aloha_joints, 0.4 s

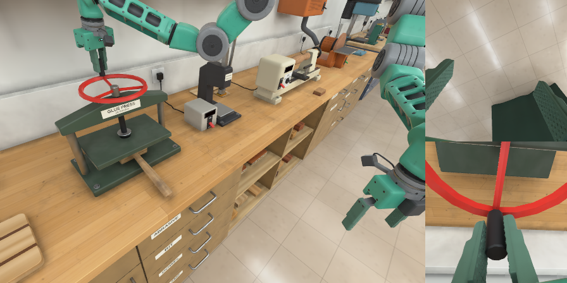R joints 97 8 20 85 126 136 153, -75 -749 1202, -6 -10 -99, 85 -52 0, 20. L joints -29 25 -3 69 143 112 172, 476 -27 1070, 0 0 -100, 0 100 0, 104. Torso joints 635. Base. Camera 712 -455 1499, -78 13 -61, 10 99 7
[-0.503, 0.441, -0.047, 1.213, 2.499, 1.963, 3.002, 1.00, 1.694, 0.137, 0.349, 1.481, 2.203, 2.371, 2.665, 0.19, 0.635, 0.000, 0.000, 0.000]

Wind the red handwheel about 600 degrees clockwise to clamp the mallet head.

[-0.502, 0.438, -0.046, 1.215, 2.499, 1.964, 3.001, 1.00, 1.706, 0.112, 0.352, 1.508, 2.188, 2.383, 2.704, 0.34, 0.635, 0.000, 0.000, 0.000]
